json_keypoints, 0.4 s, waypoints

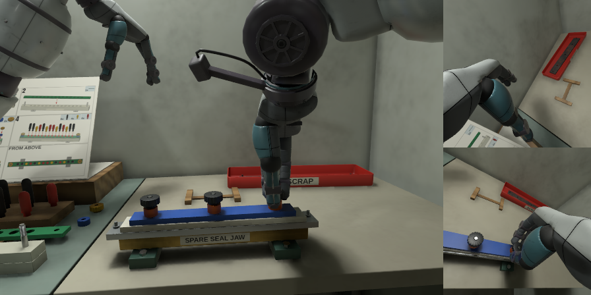R 616 -28 97, -1 0 -100, 95 30 -1, 17, tips 22 37 153, 33 75 154, 7 75 154. L 676 360 312, 0 0 -100, -100 0 0, 119, tips 21 14 152, 30 -130 154, 6 -130 154. Base. Camera 231 -174 242, 83 53 -17, 53 -85 -3
{"right": {"points": [616.5, -27.5, 216.8, 598.0, -33.4, 96.9, 633.6, -22.3, 96.7], "thumb": [21.7, 37.4, 152.5], "index": [33.2, 75.0, 154.0], "middle": [7.1, 75.3, 153.7]}, "left": {"points": [676.7, 360.2, 432.0, 606.9, 360.1, 312.2, 745.9, 360.1, 311.9], "thumb": [21.4, 13.5, 151.9], "index": [29.9, -129.6, 153.6], "middle": [5.8, -130.1, 154.5]}, "base": [0.0, 0.0, 0.000]}

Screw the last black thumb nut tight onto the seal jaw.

{"right": {"points": [615.7, -28.9, 218.6, 604.4, -26.4, 98.7, 625.9, -33.5, 98.6], "thumb": [26.0, 76.1, 135.8], "index": [29.9, 55.1, 145.9], "middle": [7.2, 56.6, 144.8]}, "left": {"points": [676.4, 360.0, 432.4, 606.8, 359.9, 312.5, 745.8, 359.9, 312.4]}, "base": [0.1, 0.0, 0.000]}
